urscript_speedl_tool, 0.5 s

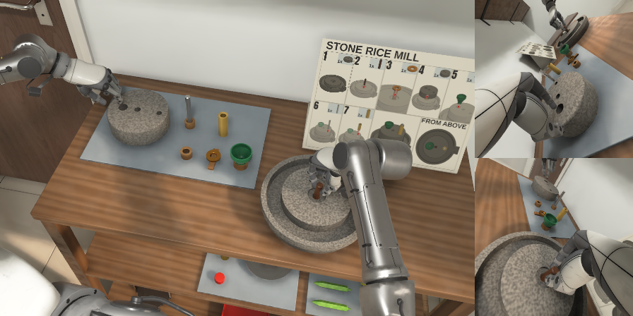R 214 841 589, -1 100 0, -61 -1 79, 3, tips 16 38 134, 17 65 135, 7 49 67, -11 46 60. L -328 840 868, 24 95 22, -97 22 11, 19, tips 15 -26 134, 16 -75 136, 7 -47 80, -11 -44 72. Camera 934, 2 78 63, 100 -2 0

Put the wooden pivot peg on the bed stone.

speedl(in_tool([-0.001, 0.000, 0.002, 0.00, 0.00, 0.00]), a=5) # right
rq_move(223) # right
set_thumb([-0.004, -0.017, 0.000]) # right
set_index([-0.002, 0.019, 0.000]) # right
set_middle([0.000, 0.001, 0.002]) # right
set_ring([0.000, 0.000, 0.004]) # right
speedl(in_tool([0.000, 0.000, 0.000, 0.00, 0.00, 0.00]), a=5) # left
rq_move(209) # left
set_thumb([0.000, 0.000, 0.000]) # left
set_index([0.000, 0.000, 0.000]) # left
set_middle([0.000, 0.000, 0.000]) # left
set_ring([0.000, 0.000, 0.000]) # left
